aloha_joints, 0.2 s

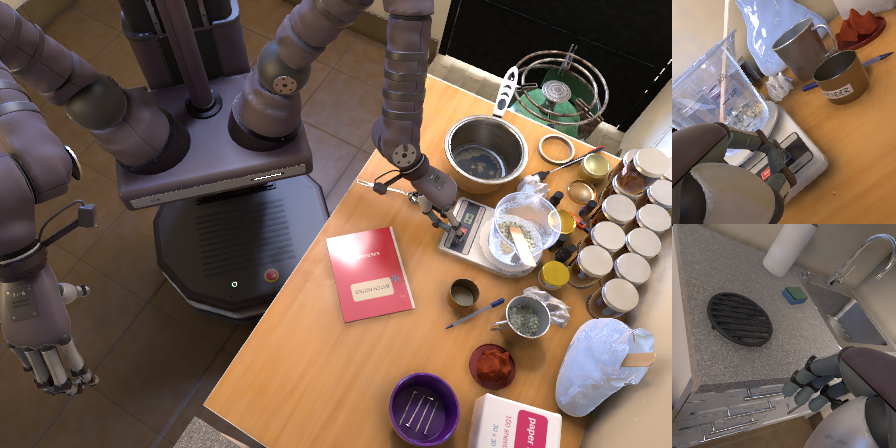R joints -17 3 3 107 -40 46 36, 578 -194 1098, 0 0 -100, 100 0 0, 114, tips 15 -24 137, 21 109 141, 4 109 141, -13 110 136, -28 111 118. L joints 79 12 50 140 46 -38 -51, 380 458 768, 10 10 -99, -71 -69 -14, 0, tips 35 -89 106, 29 -119 140, 6 -31 67, -8 -29 61, -22 -31 56. Torso joints 427. Camera 851 97 1833, -43 12 -89, 25 97 1
[1.378, 0.201, 0.880, 2.439, 0.796, -0.662, -0.883, 0.00, 0.035, -0.089, 0.106, 0.029, -0.119, 0.140, 0.006, -0.031, 0.067, -0.008, -0.029, 0.061, -0.022, -0.031, 0.056, -0.298, 0.053, 0.053, 1.861, -0.705, 0.803, 0.623, 1.00, 0.015, -0.024, 0.137, 0.021, 0.109, 0.141, 0.004, 0.109, 0.141, -0.013, 0.110, 0.136, -0.028, 0.111, 0.118, 0.427]

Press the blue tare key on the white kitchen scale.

[1.375, 0.215, 0.875, 2.437, 0.794, -0.669, -0.887, 0.00, 0.035, -0.089, 0.106, 0.029, -0.118, 0.140, 0.006, -0.031, 0.067, -0.008, -0.029, 0.061, -0.021, -0.030, 0.057, -0.298, 0.054, 0.053, 1.860, -0.705, 0.803, 0.623, 1.00, 0.015, -0.024, 0.137, 0.021, 0.109, 0.141, 0.004, 0.109, 0.141, -0.013, 0.110, 0.136, -0.028, 0.111, 0.118, 0.427]
